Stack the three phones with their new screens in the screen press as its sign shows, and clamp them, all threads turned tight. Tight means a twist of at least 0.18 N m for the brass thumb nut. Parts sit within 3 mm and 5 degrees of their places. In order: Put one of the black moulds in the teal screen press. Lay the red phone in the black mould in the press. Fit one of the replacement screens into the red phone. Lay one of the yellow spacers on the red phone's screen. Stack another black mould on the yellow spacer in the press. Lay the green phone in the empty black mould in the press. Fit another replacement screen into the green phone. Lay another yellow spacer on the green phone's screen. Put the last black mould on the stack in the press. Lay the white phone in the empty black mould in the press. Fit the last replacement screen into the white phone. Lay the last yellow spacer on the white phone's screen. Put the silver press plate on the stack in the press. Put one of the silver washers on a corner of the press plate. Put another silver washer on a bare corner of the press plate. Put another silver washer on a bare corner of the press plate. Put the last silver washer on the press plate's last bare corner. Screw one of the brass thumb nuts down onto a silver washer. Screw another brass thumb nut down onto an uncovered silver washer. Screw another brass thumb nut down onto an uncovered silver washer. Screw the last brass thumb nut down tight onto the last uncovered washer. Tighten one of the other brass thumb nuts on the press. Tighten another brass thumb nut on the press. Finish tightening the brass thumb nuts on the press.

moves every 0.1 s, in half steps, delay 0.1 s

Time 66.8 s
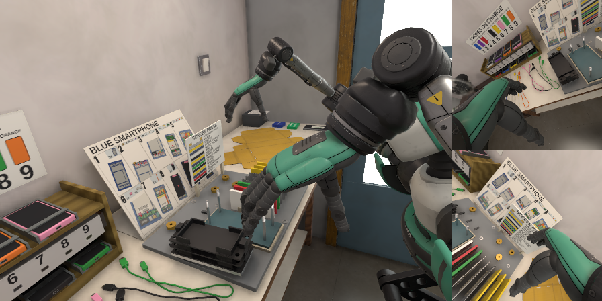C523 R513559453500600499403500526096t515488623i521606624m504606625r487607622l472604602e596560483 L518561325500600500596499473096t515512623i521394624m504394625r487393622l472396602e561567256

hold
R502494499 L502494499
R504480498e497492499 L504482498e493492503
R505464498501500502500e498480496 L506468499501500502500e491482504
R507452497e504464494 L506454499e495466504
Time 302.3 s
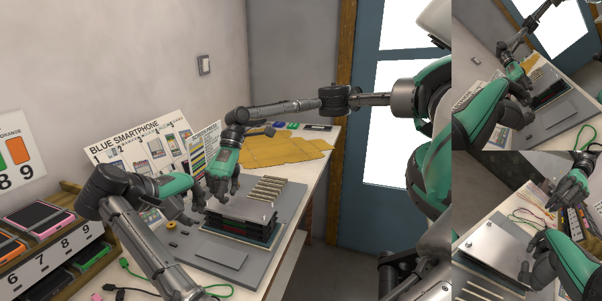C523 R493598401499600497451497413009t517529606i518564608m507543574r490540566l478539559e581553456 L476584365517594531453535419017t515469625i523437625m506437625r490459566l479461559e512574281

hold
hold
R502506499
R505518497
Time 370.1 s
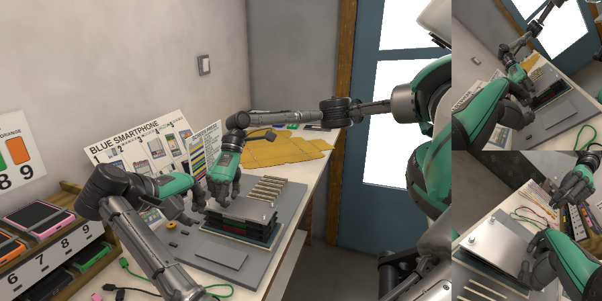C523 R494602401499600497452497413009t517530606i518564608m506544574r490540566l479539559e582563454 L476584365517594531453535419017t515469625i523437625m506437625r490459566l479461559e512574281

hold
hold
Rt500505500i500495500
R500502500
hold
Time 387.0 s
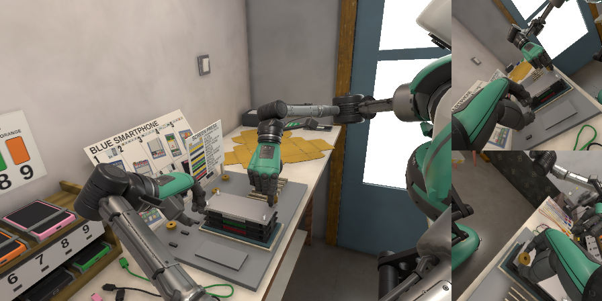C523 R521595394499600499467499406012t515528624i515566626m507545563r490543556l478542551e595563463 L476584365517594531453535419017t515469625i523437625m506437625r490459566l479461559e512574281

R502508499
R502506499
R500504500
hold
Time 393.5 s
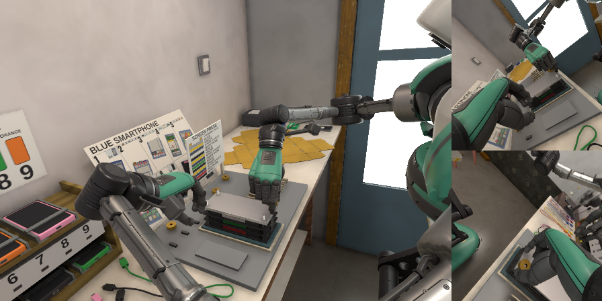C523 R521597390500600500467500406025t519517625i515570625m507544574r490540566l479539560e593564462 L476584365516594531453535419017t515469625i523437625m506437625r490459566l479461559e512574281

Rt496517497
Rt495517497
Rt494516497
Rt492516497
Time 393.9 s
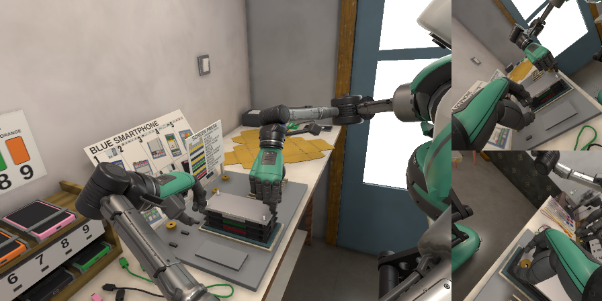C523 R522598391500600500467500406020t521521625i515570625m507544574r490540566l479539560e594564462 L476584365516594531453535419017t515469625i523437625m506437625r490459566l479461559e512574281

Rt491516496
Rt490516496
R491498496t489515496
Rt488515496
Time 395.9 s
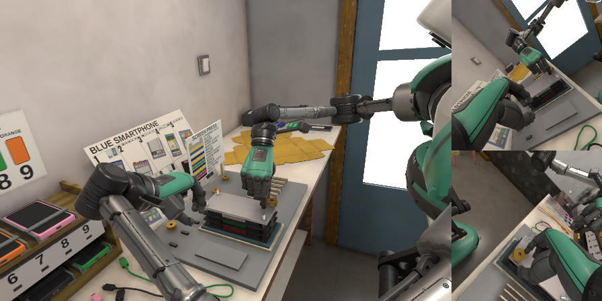C523 R517597395500600500467499406017t515524624i515567625m507544574r490540566l479539560e593563462 L476584365517594531453535419017t515469625i523437625m506437625r490459566l479461559e512573281

R525500473
R533500477
R534500479t506510499i500501500
R527500495t506513499
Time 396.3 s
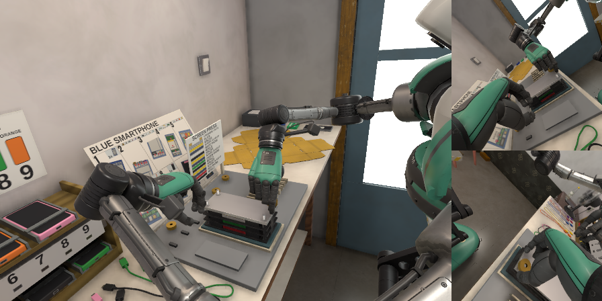C523 R522598390499600500467500406027t513515625i515569625m507544574r490540566l479539560e594563462 L476584366517594531453535419017t515469625i523437625m506437625r490459566l479461559e512573281

R518498517t504512498
R506498536t501504499
R494500544t499498500
R483502538t498496501
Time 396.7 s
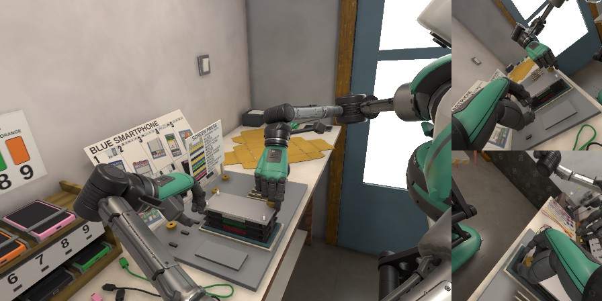C523 R525597394499600500467499406014t517527623i515570625m507544574r490540566l479539560e598564464 L476584365517594531453535419017t515469625i523437625m506437625r490459566l479461559e512573281

R474500527
R469500522i500495500
R468502520i500490499
R474502504i500488499e480492494
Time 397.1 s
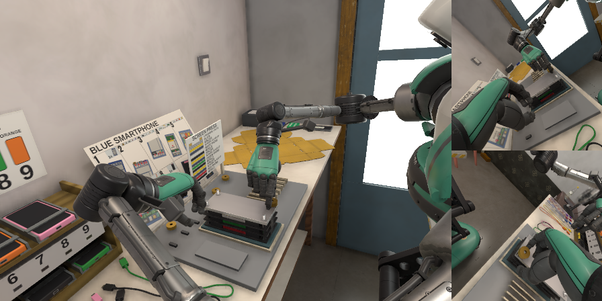C523 R520597398499600499467499406022t515524624i515578626m507544574r490540566l479539560e597564464 L476584365517594531453535419017t515469625i523437625m506437625r490459566l479461559e512573281

R482500483i501489499
R497498464
R508498455i500501500
R519498462i500504500
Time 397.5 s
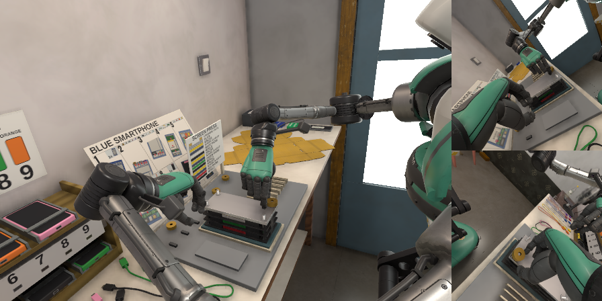C523 R517598395500600500467499406016t515523624i516565625m507544574r490540566l479539560e593563462 L476584365517594531453535419017t515469625i523437625m506437625r490459566l479461559e512574281

R525498473
R531500478
R532498480t505510499
R527498495t504513499
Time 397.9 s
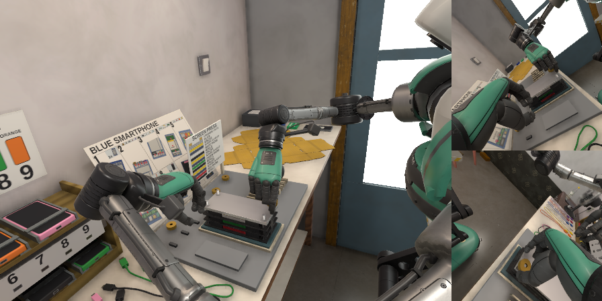C523 R522598390499600500467500406026t513515625i515569625m507544574r490540566l479539560e593563462 L476584366517594531453535419017t515469625i523437625m506437625r490459566l479461559e512574281

R518500517t502511498
R504500537t500503499
R494500544t499498500
R482500536t499496501
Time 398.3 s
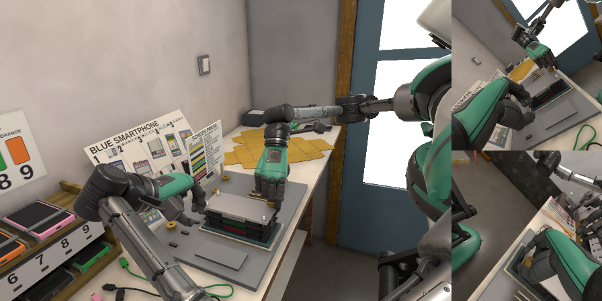C523 R525597394499600500467499406015t516527623i515570625m507544574r490540566l479539560e598563464 L476584365517594531453535419017t515469625i523437625m506437625r490459566l479461559e512574281

R476500526t499497501
R470500523i499495500
R468502520i499491499
R473502505i500489499
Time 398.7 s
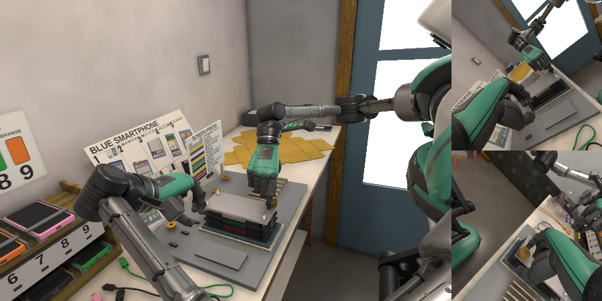C523 R520597398499600499467499405022t515523624i515578626m507544574r490540566l479539560e597563464 L476584365517594531453535419017t515469625i523437625m506437625r490459566l479461559e512574281

R482500483i501489499
R496498463i501496500e480494491
R508498455i500501500
R518498463i500503500
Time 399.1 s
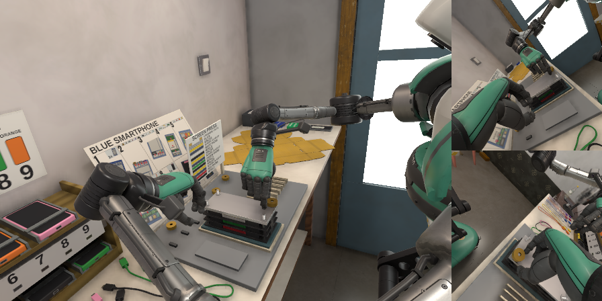C523 R517598395499600500467499406017t515523624i515567625m507544574r490540566l479539560e593563462 L476584365517594531453535419017t515469625i523437625m506437625r490459566l479461559e512574281

R524498474
R522500482i500502500
Rt507509499
Rt509512499
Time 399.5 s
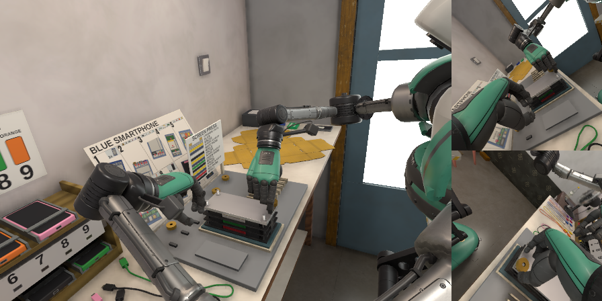C523 R520598391499600500467500406027t509515625i515570625m507544574r490540566l479539560e593563462 L476584366517594531453535419017t515469625i523437625m506437625r490459566l479461559e512574281

Rt509514499
Rt510516498
Rt509518498
Rt508519497
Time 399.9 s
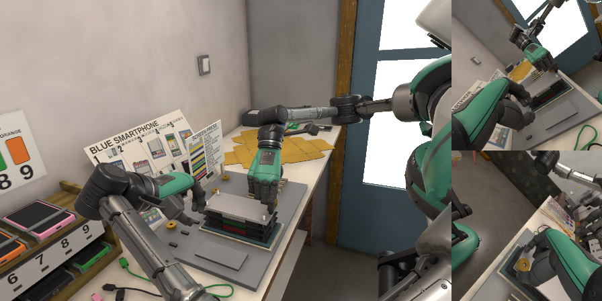C523 R521598391499600500467500406027t514515625i515570625m507544574r490540566l479539560e593563462 L476584365517594531453535419017t515469625i523437625m506437625r490459566l479461559e512574281

Rt507520497
R502498492t506521497
Rt504522496
Rt503522496
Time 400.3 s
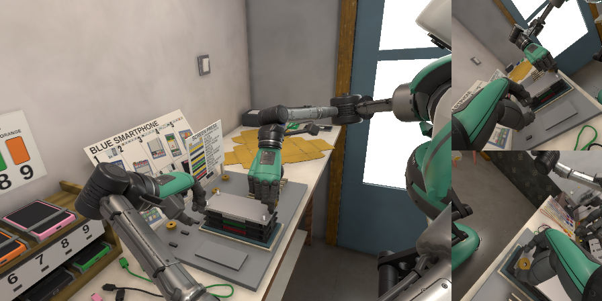C523 R521598391499600500467500406024t518518625i515570625m507544574r490540566l479539560e593563462 L476584365517594531453535419017t515469625i523437625m506437625r490459566l479461559e512574281

Rt502523495
R506498487t501523495
R518498480t501524495
R524498485t501524495
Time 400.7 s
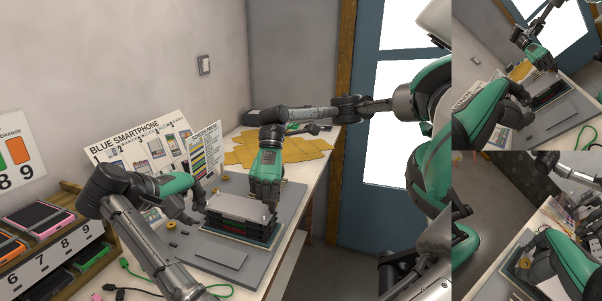C523 R522598391500600500467500406022t518520625i515570625m507544574r490540566l479539560e594563462 L476584366517594531453535419017t515469625i523437625m506437625r490459566l479461559e512574281

R521498504t500521495
R503500524t497499500
R481500530t497485503
R472500524t497483504
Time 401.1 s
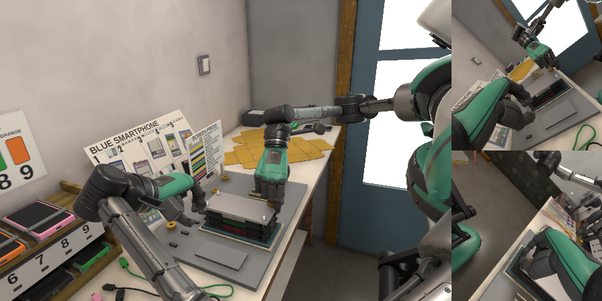C523 R524598392499600500467499406001t519541620i515570625m507544574r490540566l479539560e597563464 L476584365517594531453535419017t515469625i523437625m506437625r490459566l479461559e512574281

R479500515t493480504
Rt491485502
R497500499t496494500
Rt499500500
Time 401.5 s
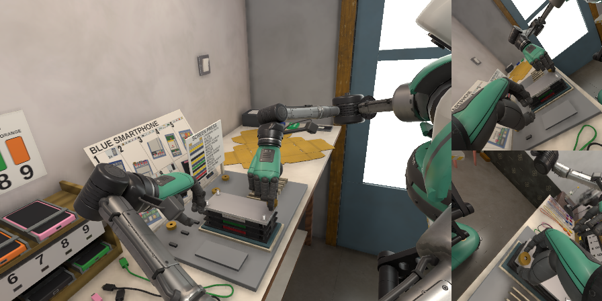C523 R521598394499600499467499406021t514521624i515570625m507544574r490540566l479539560e596563463 L476584365517594531453535419017t515469625i523437625m506437625r490459566l479461559e512574281

R498486504t501501500i500502500
R492464514501502502500
R474458535503504505500t501500500
R453474561504506510500e500480504
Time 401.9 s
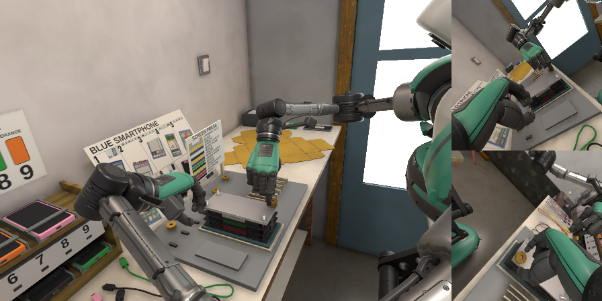C523 R520593396498600500466499406022t515521624i515572625m507544574r490540566l479539560e595562463 L476584365517594531453535419017t515469625i523437625m506437625r490459566l479461559e512574281

R440492581505506511500
R435500589506508513500
R435504589506508513500
R434502587507510515500
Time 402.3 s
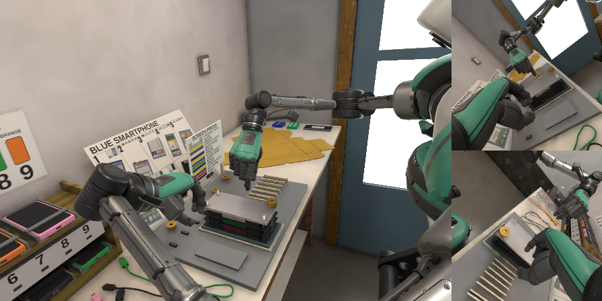C523 R507591413491600503462499408022t515521624i515572625m507544574r490540566l479539560e595559464 L476584365517594531453535419017t515469625i523437625m506437625r490459566l479461559e512573281

R434502587508508514500
R434502587508508514500e480490491
R434508587506508513500e477490489
R436518586506508513500
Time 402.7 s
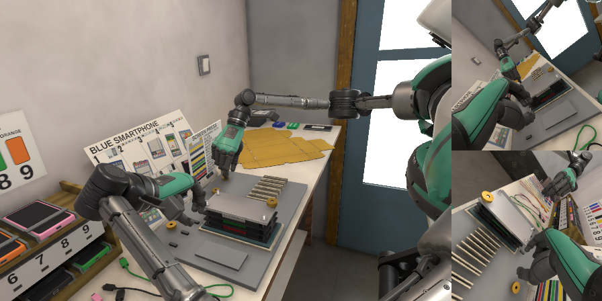C523 R493592431482598509456500410022t515521624i515572625m507544574r490540566l479539560e591559462 L476584365517594531453535419017t515469625i523437625m506437625r490459566l479461559e512573281

R444542574506508513500
R458568554506506510500
R477582531
R489574513502502503500
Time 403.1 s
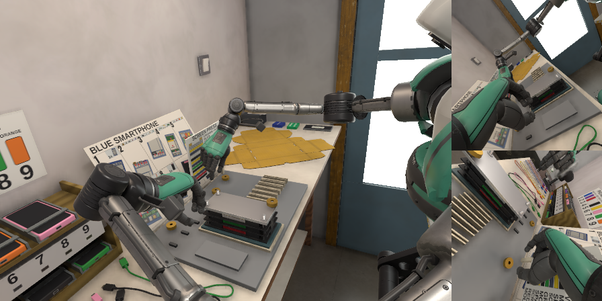C523 R483602445476596512452499412022t515521624i515572625m507544574r490540566l479539560e586560458 L476584365516594531453535419017t515469625i523437625m506437625r490459566l479461559e512574281

R497550502
R500522500
R502504499
hold
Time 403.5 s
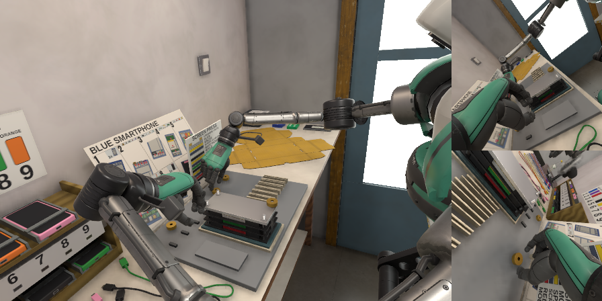C523 R482611446475596513451499413022t515521624i515572625m507544574r490540566l479539560e585565456 L476584365517594531453535419017t515469625i523437625m506437625r490459566l479461559e512574281

hold
R499514498
R499528498
R499532498
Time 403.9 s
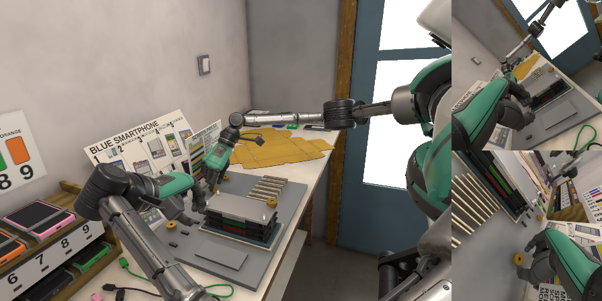C523 R482612446475596513451499413022t515521624i515572625m507544574r490540566l479539560e586565456 L476584365517594531453535419017t515469625i523437625m506437625r490459566l479461559e512574281

R500522500
R500510500
hold
hold
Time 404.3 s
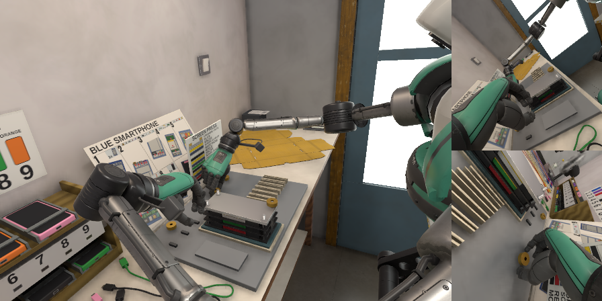C523 R481616446475596513451499413022t515521624i515572625m507544574r490540566l479539560e585567455 L476584365517594531453535419017t515469625i523437625m506437625r490459566l479461559e512574281

Rt500505500i499496500
hold
Rt500505500i500496500
Rt500505500i500495500
Rt500505500i500495500
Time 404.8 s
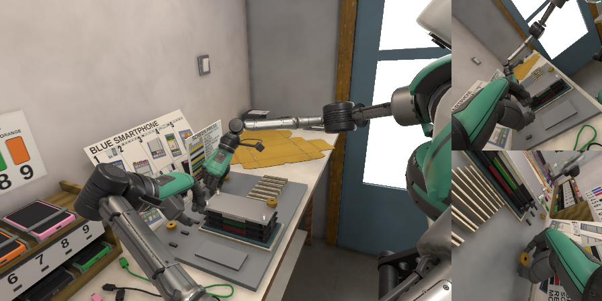C523 R481616446475596513451499413016t515525624i515569625m507544574r490540566l479539560e585567455 L476584365517594531453535419017t515469625i523437625m506437625r490459566l479461559e512574281

Rt501500500i500498500
Rt501504499i501496499m499500499
Rt501509498i501492498m500500497r500500498l500500498
Rt501513497i502489497r500500497l501500497
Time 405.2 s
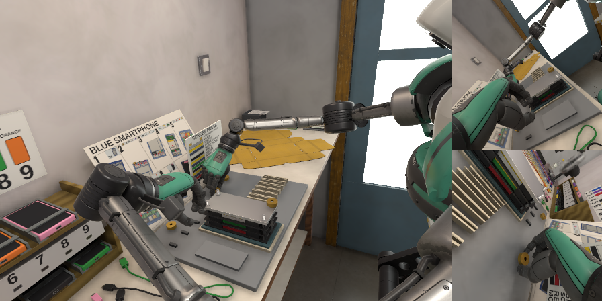C523 R481616446475596513451499413014t515526625i515566625m506544574r490540566l479539560e585567455 L476584365517594531453535419017t515469625i523437625m506437625r490459566l479461559e512574281

Rm500500497
R500494500t501513497i502489497m500500497r500500497l501501497
R500482500m500500497r500500497
R500458500m500500497l500500498e502478511
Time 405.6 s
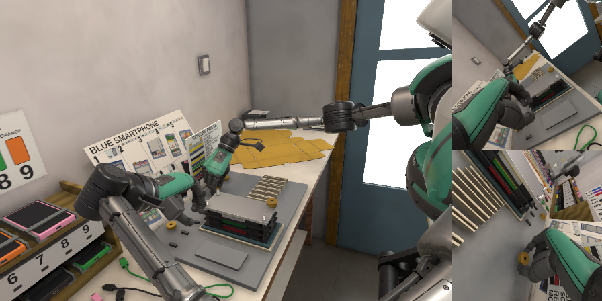C523 R481616446475596513451499413013t515527624i516566625m507544570r490540562l479540556e585567455 L476584365517594531453535419017t515469625i523437625m506437625r490459566l479461559e512574281

R502432499m500500497r500500497l500500498
R502412496
R503400493m500500497r500501497l500501498
R503406475500496500500
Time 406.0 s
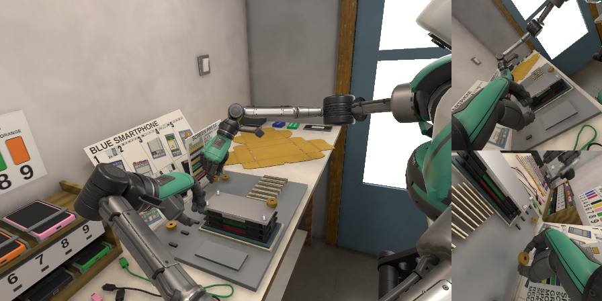C523 R482602445474596513451499413013t515527625i516566625m507544567r490540559l479540554e586562457 L476584365517594531453535419017t515469625i523437625m506437625r490459566l479461559e512574281

R508428441500490500500m500500497l500501498
R512460413499486498500m500501498r500501499e495486499
R515484397499484498500e495496496
R515498397500482500500e490504492
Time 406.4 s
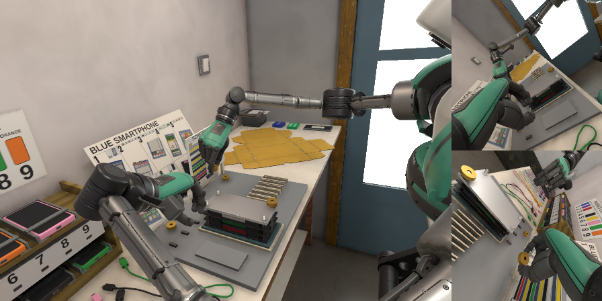C523 R484589433474596511458499409013t515527625i516566625m507544563r490541557l478541552e585557458 L476584365517594531453535419017t515469625i523437625m506437625r490459566l479461559e512574281

R515506402500484500500r499501499l500501499e489510490
R511512425500488500500
R507522458
R503522486
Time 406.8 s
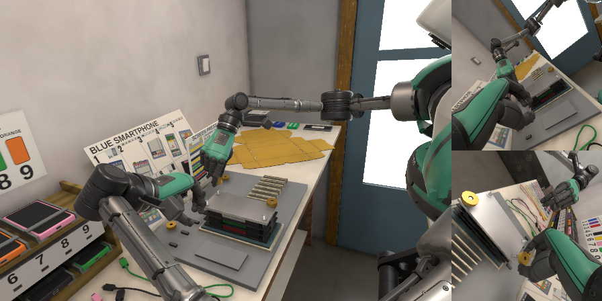C523 R486591415473596509467500406013t515527624i516566625m507545563r490542556l478542551e583558456 L476584365517594531453535419017t515469625i523437625m506437625r490459566l479461559e512574281

R501514497497498499500
hold
hold
hold
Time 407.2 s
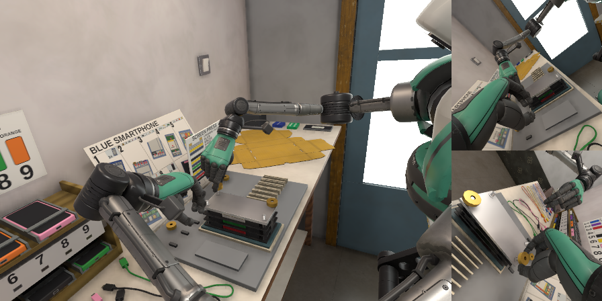C523 R486593414473596508468499405013t515527625i516566625m507545563r490542556l478542551e583560456 L476584365517594531453535419017t515469625i523437625m506437625r490459566l479461559e512574281

R501500502
R502502503
R501504502
R498504501
R497502499t503512497i501489497r500501500
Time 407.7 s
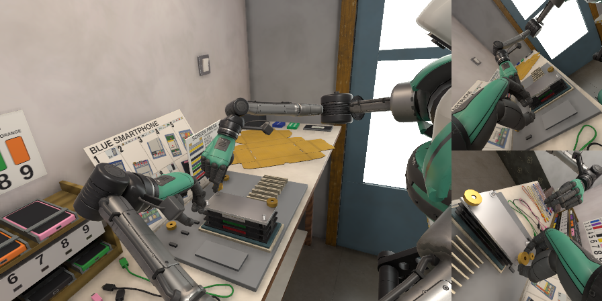C523 R486594414473596508468499405013t515527625i516566625m507545563r490542556l478542551e583560456 L476584365517594531453535419017t515469625i523437625m506437625r490459566l479461559e512574281

R497500499
R501500497
R503500498
R504500500t500512497
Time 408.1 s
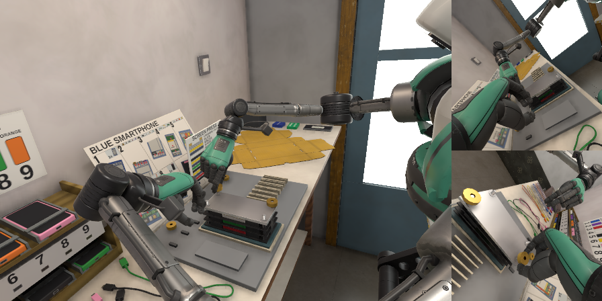C523 R486594414473596508468499405013t517527625i515566625m507545563r490543556l478542551e583560455 L476584365517594531453535419017t515469625i523437625m506437625r490459566l479461559e512574281

R504500502
R502498503
R499498503
R498500501
